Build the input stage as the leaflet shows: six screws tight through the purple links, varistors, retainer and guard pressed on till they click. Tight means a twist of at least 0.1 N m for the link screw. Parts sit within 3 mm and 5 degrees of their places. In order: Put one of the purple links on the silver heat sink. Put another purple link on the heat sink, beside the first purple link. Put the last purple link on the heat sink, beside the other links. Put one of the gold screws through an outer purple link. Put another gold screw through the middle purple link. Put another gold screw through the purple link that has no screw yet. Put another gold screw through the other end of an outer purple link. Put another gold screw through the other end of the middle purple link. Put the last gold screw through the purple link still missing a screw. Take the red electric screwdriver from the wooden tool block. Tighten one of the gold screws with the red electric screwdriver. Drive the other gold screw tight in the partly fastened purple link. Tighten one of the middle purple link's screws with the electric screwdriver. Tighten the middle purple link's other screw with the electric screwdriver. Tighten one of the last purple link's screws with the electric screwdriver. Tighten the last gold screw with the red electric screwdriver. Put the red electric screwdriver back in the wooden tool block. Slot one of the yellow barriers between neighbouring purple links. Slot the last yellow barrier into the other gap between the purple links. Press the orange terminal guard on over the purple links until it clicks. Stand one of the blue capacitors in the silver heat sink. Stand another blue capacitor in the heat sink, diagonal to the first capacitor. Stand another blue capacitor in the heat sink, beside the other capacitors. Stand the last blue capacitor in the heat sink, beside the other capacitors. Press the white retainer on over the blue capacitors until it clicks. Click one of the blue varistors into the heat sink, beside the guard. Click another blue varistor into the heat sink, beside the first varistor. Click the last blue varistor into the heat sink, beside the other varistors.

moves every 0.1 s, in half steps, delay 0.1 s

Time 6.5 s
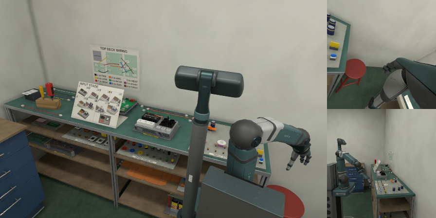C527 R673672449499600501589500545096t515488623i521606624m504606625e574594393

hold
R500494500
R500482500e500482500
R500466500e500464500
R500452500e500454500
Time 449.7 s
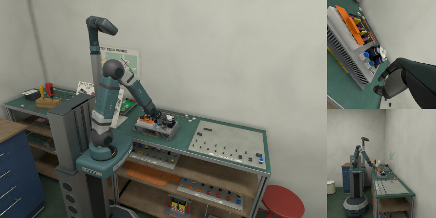C527 R513689551535593495538491592006t515532624i516562626m506543574e448573486

B522500500
B529500501
B536500501
B543500501
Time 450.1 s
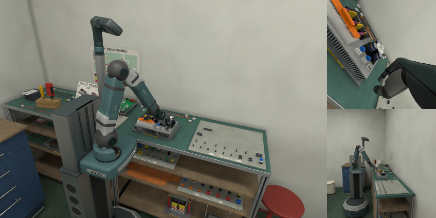C527 R522689548535593495538491592006t515532624i516562626m506543574e458573482

B549500500
B555500500
B560500501
B565500501
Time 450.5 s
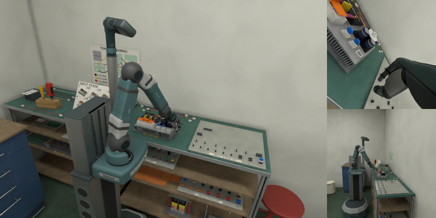C527 R541689541535593495537491592006t515532624i516562626m506543574e479573475

B569500501
B572500501
B574500501
B576500501
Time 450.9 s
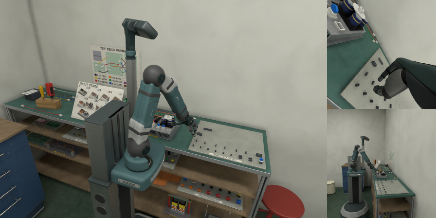C527 R568689532535593495537491592006t515532624i516562626m506543574e506573466

R500500500 B577500501
B577500501
B576500501
B576500501
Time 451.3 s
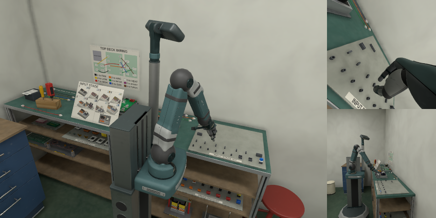C527 R597689522535593495537491592006t515532624i516562626m506543574e536573456

R500500500 B574500501
B571500500
B566500500
B562500501
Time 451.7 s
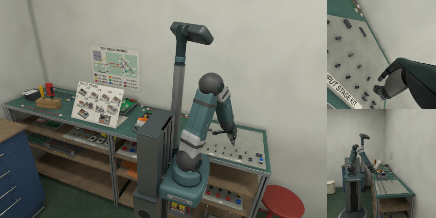C527 R625689513535593495537491593006t515532624i516562626m506543574e563573446

B558500501
B553500501
B547500500
B540500500
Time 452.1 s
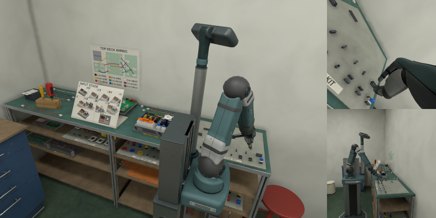C527 R647689506535593495537491593006t515532624i516562626m506543574e584573439

B533500500
B525500501
B518500500
B511500500
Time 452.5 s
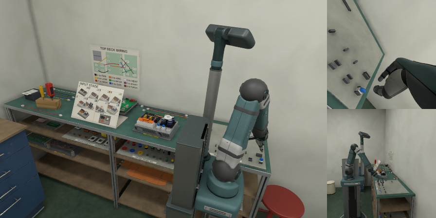C527 R659689502535593495537491593006t515532624i516562626m506543574e595573436

hold
hold
hold
hold
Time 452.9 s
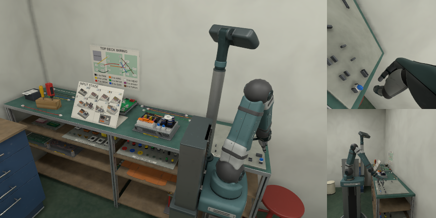C527 R661689501535593495537491593006t515532624i516562626m506543574e596573435

hold
hold
hold
hold
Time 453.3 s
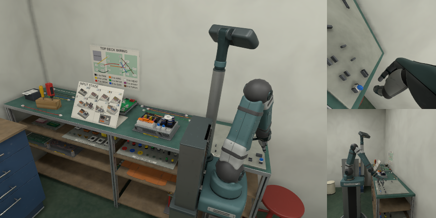C527 R661689501535593495537491593006t515532624i516562626m506543574e596573435

R501524498
R501546496
R502556494
R504548495
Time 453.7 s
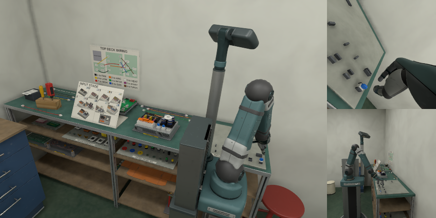C527 R661696501535593495537491593006t515532624i516562626m506543574e600575440

R501530496500500500500
hold
R500500500
hold
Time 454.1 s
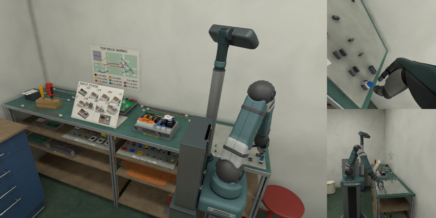C527 R661700500535593494537492593006t515532624i516562626m506543574e603576442

hold
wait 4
R498514499
R496530499
R496538499
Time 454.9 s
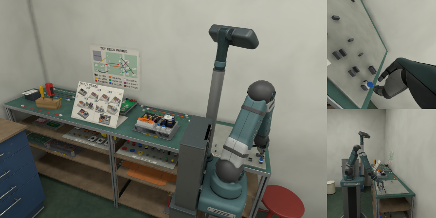C527 R661701500535593495537491593006t515532624i516562626m506543574e605578444

R497532500
R498520499
R500508500
hold
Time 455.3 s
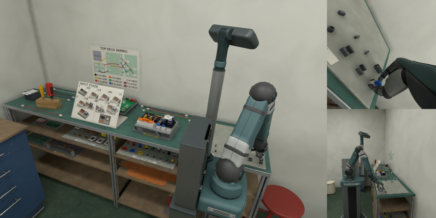C527 R660707500535593495537492593006t515532624i516562626m506543574e608580448

hold
Rt500503501i500495500
hold
Rt500504500i500494500
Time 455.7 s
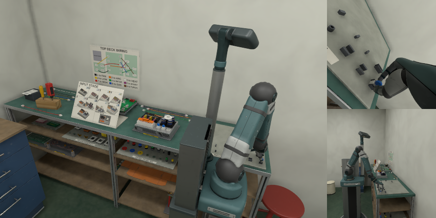C527 R661707500535593495537491593003t515533625i516559626m506543574e608580448

Rt500506500i501494500
Ri501494500
Rt500505500i501494499
Rt500503499
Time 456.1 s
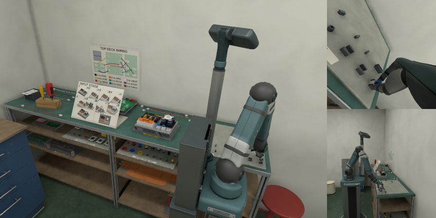C527 R661707500535593495537491593000t515537625i516555626m506543574e608580447

Rt501507497i501492497m501500498
Rt501508497i501491497m501500497
Rt501510497
Ri502490497m500500497
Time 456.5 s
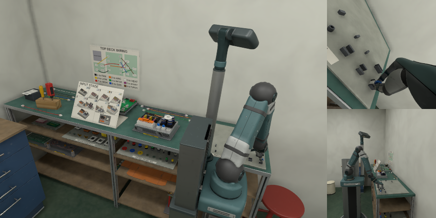C527 R661707500535593495537491593000t515537624i516554626m507543572e608580448

Rm500500497
Rm500500497
R498496499m500500497
R498482499
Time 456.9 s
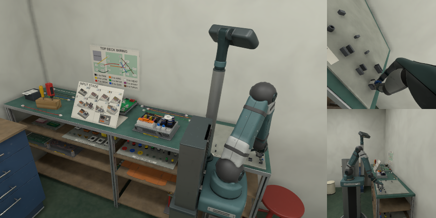C527 R661707500535593495537491593000t515538625i517554626m507543568e608580447

R500464500m500500497
R508446506
R518434512500502500500m500500497
R531424519502504501500
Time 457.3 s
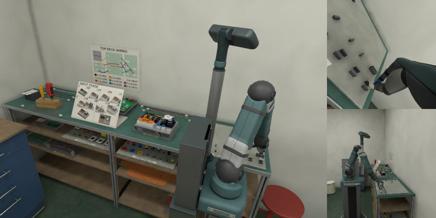C527 R662697501535593495537491592000t515538625i517554626m507543565e602576441

R538420523502504501500
R537426522502504501500m500501499
R529442518
R518468509500502500500
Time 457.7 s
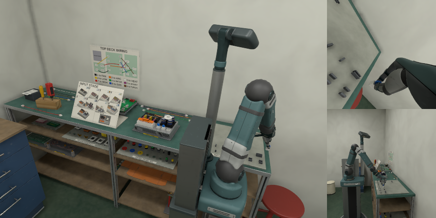C527 R669683506534594494540491591000t515538625i517554626m507544563e598573436

R507486503
hold
hold
hold
B497500500
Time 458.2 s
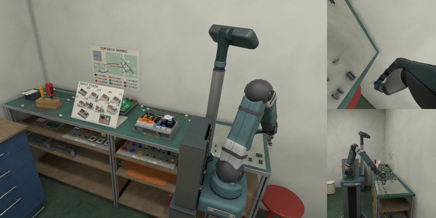C527 R670681506534594494540491591000t515538625i517554626m507544563e597573436

B491500500
B483500500
R497500500 B475500500
B468500500
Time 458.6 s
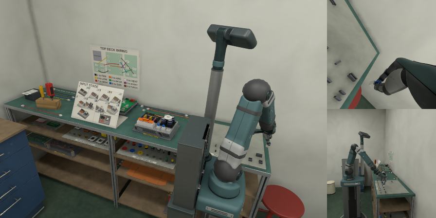C527 R666681508534594494540491591000t515538625i517554626m507544563e592573438

B462500500
B456500500
Rt502509497m500501500 B450500499
B445500499
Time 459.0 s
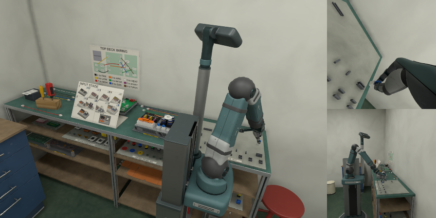C527 R650681513534594494540491591000t515538625i517554626m507544563e575573443

B440500500
B435500500
B431500500
B428500499
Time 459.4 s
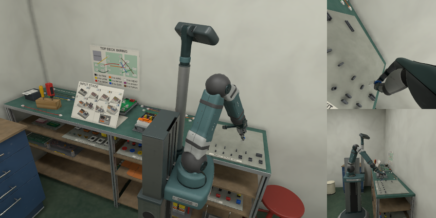C527 R627681521534594494540491591000t516538625i517554626m507545563e551573452

B426500499
B424500499
B422500500
B422500500
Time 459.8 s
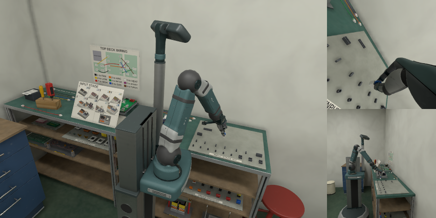C527 R598681530534594494540491591000t516538625i517554626m507545563e521573462

B423500500
B423500499
B425500499
B427500500
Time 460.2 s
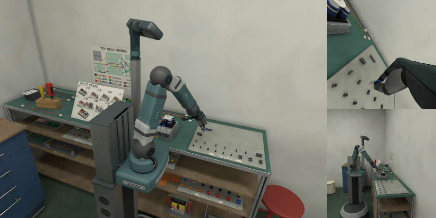C527 R568681540534594494540491591000t516538625i517554626m507545563e492573472

B430500500
B434500500
B439500499
B443500500
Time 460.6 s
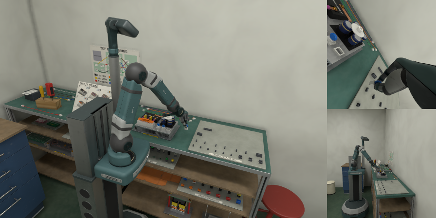C527 R541681549535594494540491591000t516538625i517554626m507545563e466573480

B448500500
B454500500
B461500499
B467500500
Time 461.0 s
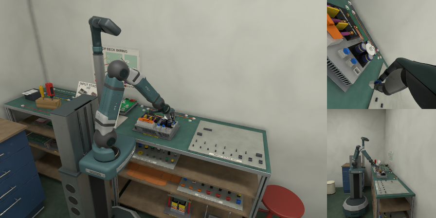C527 R522681556535594494540491591000t516538625i517554626m507545563e448573487

B474500500
B481500500
B489500500
hold
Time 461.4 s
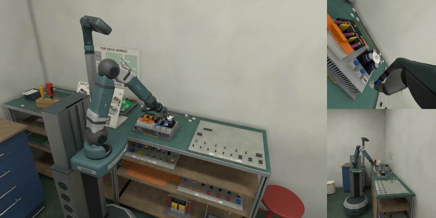C527 R513681559535594494540491591000t516538625i517554626m507545563e440573489

hold
hold
hold
hold
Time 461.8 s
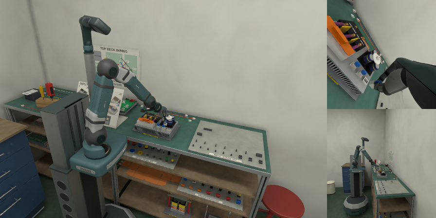C527 R513681559534594494540491591000t516538625i517554626m507545563e440573489

hold
R519496520501500498500
R536498541
R536528541501500498500
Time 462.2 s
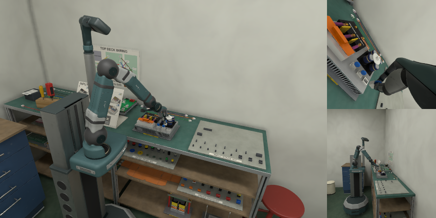C527 R515681562535594495540490591000t516538625i517554626m507545563e442574492

R523560526
R510562510
R503546502
R500522500
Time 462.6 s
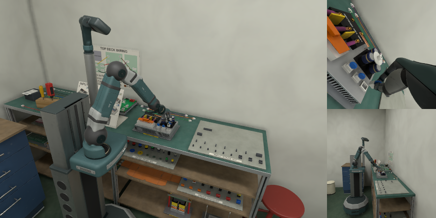C527 R519691567535594495540490591000t516538625i517554626m507545563e450579500

R498508499
Rt503509497
hold
hold
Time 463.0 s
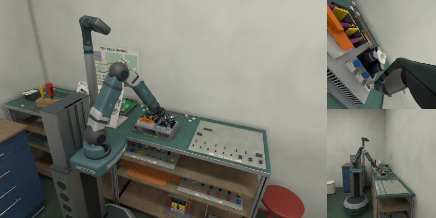C527 R519693567535593495540489591000t516537625i517554626m507545563e450579500

hold
hold
R497500500
hold
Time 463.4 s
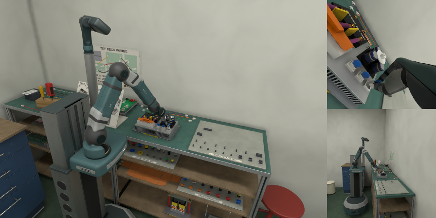C527 R519693567535593495540489591000t517537625i517554626m507545563e450579500

hold
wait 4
R501500498500498497500
hold
R501502498498498496500
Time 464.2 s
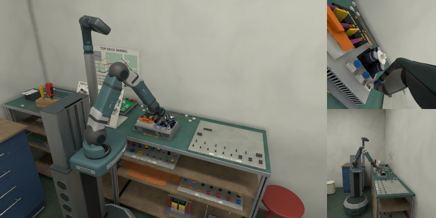C527 R519693567536593496539489591000t517537625i517554626m507545563e450579500

R503504500
R500508500498498499500
R500512500t501509497
R498514499
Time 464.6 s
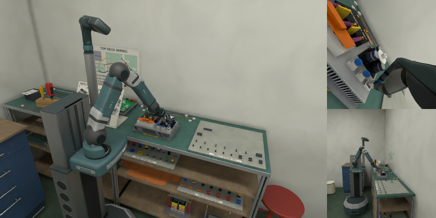C527 R519694566537593495538490592000t517537625i517554626m507545563e451580501

R500514500
hold
hold
hold
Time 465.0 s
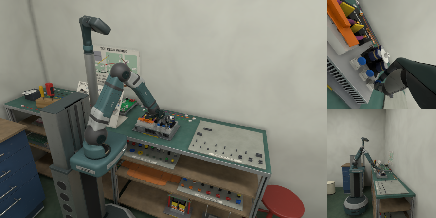C527 R519696567537593495538490592000t517537624i517554626m507545563e452581502

R500506500
R500512500
R500514500
R498516499
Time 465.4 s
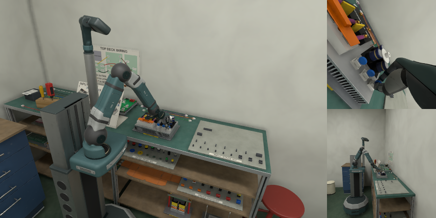C527 R519697567538593495538489592000t516537624i517553626m507545563e453581502

R498520499
R500522500
R500520500
Rt501507498i501492497
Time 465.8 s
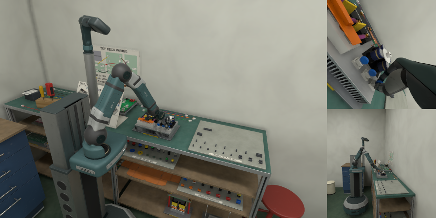C527 R519698567538592496538489592000t515538624i517553626m507545563e453582503

hold
Rm500499502
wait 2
R501510498
R501502498
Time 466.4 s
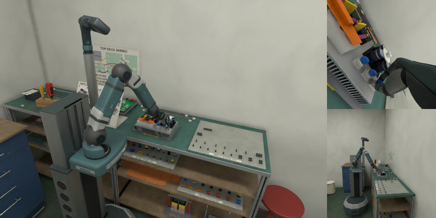C527 R519698567538592496538489592000t514538624i516554626m507544565e453582503

R500496500
R500490500t501509498i502490497
R500490500m500501499
hold
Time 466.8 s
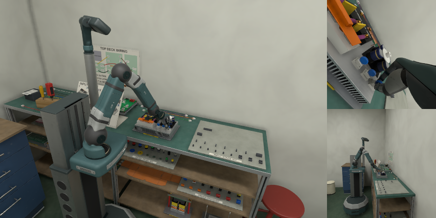C527 R519697566537593495538490592000t516537625i517554626m507544565e453581502

R500492500
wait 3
Rt498510497m500500499
hold
hold
Rt499505498i500495498
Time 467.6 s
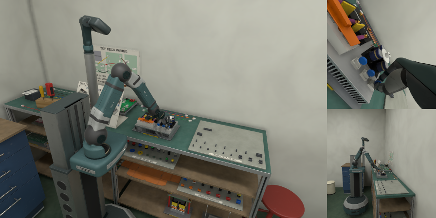C527 R519697567537593495538490592000t516537625i518553626m507545563e453581502

Rt501500500i500501500m500500501
Rt500498500i500502500
Rt500496500i500504500
Rt499492499i499510499m500499503
Rt499495499i498508499m500499505
